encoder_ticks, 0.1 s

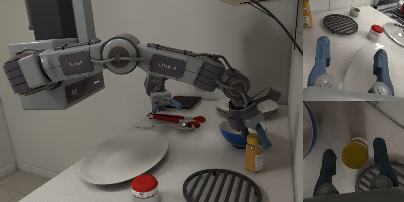R joints 104 -4 8 40 -7 -43 157, 615 -110 94, 35 23 -91, 55 -83 0, 61. L joints 90 50 52 128 -26 11 68, 356 12 143, 42 -89 -17, -90 -43 0, 72. Torso joints 547. Base. Camera 499 -744 382, -24 93 -26, 97 23 -8
3233,1997,2136,2498,1965,1563,3840,61,3070,2613,2634,3507,1757,2168,2825,72,547,0,0,2048

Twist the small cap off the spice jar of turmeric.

3233,1997,2136,2498,1966,1565,3840,21,3070,2613,2634,3507,1757,2167,2825,72,547,0,0,2048
